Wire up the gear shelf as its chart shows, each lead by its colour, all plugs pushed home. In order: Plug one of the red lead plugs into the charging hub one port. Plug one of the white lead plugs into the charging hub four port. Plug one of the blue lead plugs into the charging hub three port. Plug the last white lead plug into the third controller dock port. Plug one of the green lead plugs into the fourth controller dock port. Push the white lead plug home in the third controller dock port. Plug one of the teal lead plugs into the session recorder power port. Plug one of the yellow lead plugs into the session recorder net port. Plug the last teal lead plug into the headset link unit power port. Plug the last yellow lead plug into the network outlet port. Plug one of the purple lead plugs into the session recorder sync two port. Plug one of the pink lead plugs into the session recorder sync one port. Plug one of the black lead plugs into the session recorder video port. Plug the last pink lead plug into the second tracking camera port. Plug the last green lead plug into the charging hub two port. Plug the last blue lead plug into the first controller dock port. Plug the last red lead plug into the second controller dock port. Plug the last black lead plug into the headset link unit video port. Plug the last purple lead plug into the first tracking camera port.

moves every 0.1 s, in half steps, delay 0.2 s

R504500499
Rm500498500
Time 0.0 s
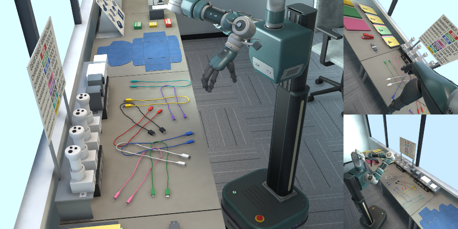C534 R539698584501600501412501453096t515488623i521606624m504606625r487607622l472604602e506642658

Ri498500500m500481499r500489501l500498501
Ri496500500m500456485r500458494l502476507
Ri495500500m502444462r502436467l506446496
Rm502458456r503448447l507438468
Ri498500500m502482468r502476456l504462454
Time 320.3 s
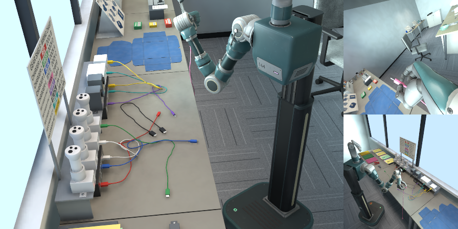C534 R512695750463540584591499541000t517535606i519555608m506545563r489544556l478542551e545745672

hold
hold
hold
hold
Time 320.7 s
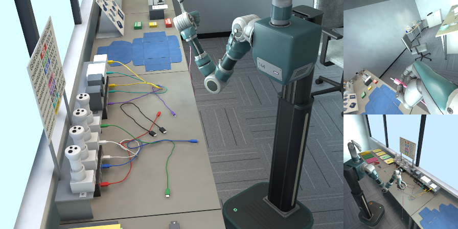C534 R512695750463540584591499541000t517535606i519555608m506545563r489544556l478542551e545745672

R497476502507508503500
R487450506514516507500
R479430509522524507500e435466514
R476416511524528508500e428456519
R474406515523528506500e435444539
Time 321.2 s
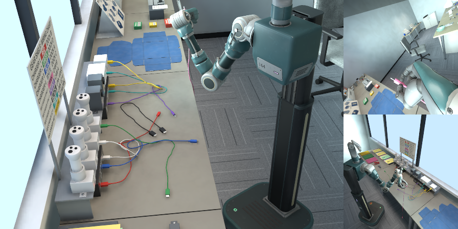C534 R510688751468533589594500534000t517535606i519555608m506545563r489544556l478542551e541743674

R473402521522526504500e445436554
R472400523519522504500e448430559
R472398526517518503500e441424542
R471400529510512501500t501516491i504482486e436418526
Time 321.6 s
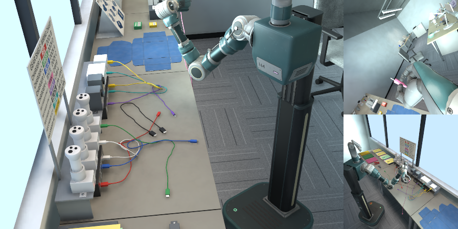C534 R504667755486516598599499514000t517535606i519555608m506545563r489544556l478542551e527732681

R470402530504508499500
R474410529
R478418529498498501500
R477422527493496500500
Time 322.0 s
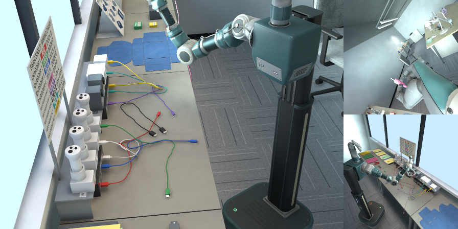C534 R497646762496510599600499504000t517535606i519555608m506545563r489544556l478542551e514714689

R478420524490494499500
R479420519490490499500e479416516
R483424511493488500500e481424508
R492438484494486499500e483450497
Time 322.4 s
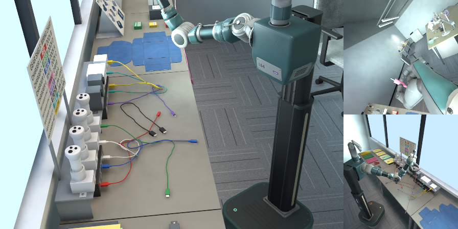C534 R492629768494515599600499506000t517535606i519555608m506545563r489544556l478542551e509695697

R502458456497484499500e478482478
R510486433503486501500e478522464
R518510423508490502500
R523524427508494502500
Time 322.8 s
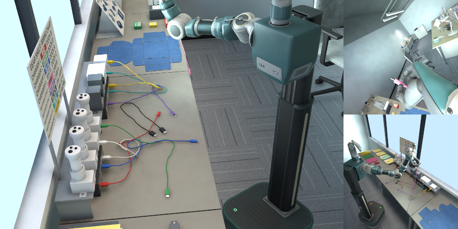C534 R490618763484519597599500516000t517535606i519555608m506545563r489544556l478542551e505684696

R525526437508496502500e496558462
R523526444508496502500e491554451
R519522449507498503500e495544460
R515512468t501514493i503484487
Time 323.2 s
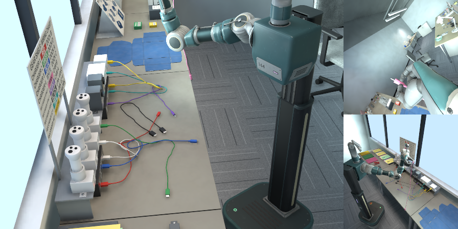C534 R494623748478512597598499522000t517535606i519555608m506545563r489544556l478542551e503695688

Rt501512494i503485488
R504500502500500500500t501510495i503487490
Rt500506498i501491493m500500499
hold
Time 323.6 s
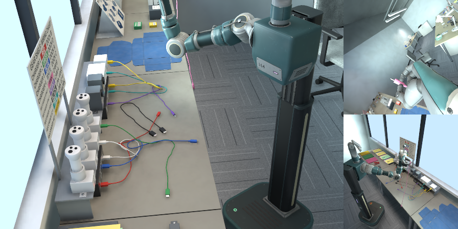C534 R496625743478510597597500522000t517535606i519555608m506545563r489544556l478542551e502701683

hold
hold
hold
hold
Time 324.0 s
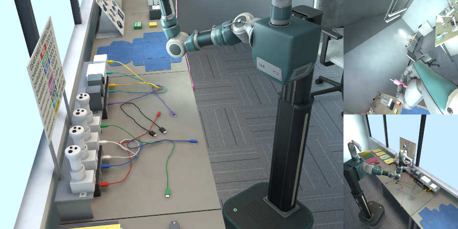C534 R495625743478510597597500522001t516534606i519555608m507545562r489544556l478542551e502701683

hold
hold
hold
hold
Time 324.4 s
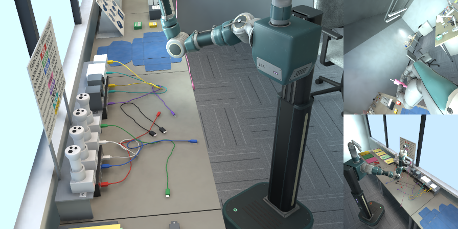C534 R495625743478510597597500522001t516534606i519555608m507545562r489544556l478542551e502701683

hold
hold
hold
hold
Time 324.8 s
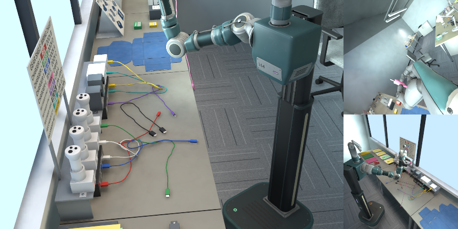C534 R495625743478510597597500522001t516534606i519555608m507545562r489544556l478542551e502701683

hold
hold
hold
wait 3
R521478520499502498500
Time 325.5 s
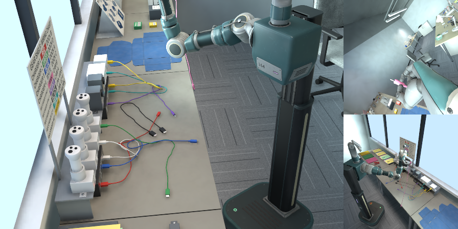C534 R495625743478510597597500522001t516534606i519555608m507545562r489544556l478542551e502701683

R538458542497504499500
R541448557496506501500
R531448561497506499500
R517446558497506499500
